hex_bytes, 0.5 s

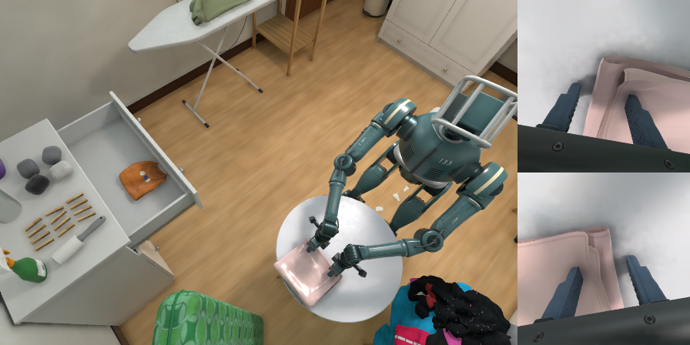R 289 1403 355, -13 99 -10, 76 16 63, 54. L 377 1404 247, -12 99 -11, -76 -16 -62, 54. Base. Camera 2134, 2 88 47, 100 -2 0

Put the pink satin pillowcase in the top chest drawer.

8017D482A8338027FFA7D7FE82B8277C37FE800A91800800800
